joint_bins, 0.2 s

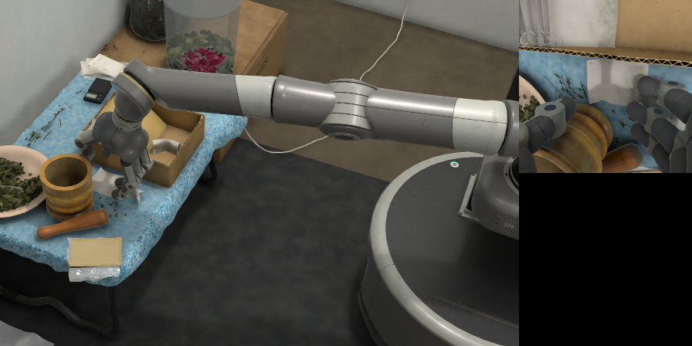R joints 71 85 -37 18 14 75 168, 246 -838 56, 0 -31 -95, 0 95 -31, 56, tips 0 -46 176, 30 43 178, 0 34 177, -30 43 178. Torso joints 237. Camera 1364 -131 1372, -67 -22 -71, -38 92 7

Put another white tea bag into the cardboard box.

124 118 128 141 126 135 122 92 128 130 128 128 126 128 128 128 128 128 127 128 128
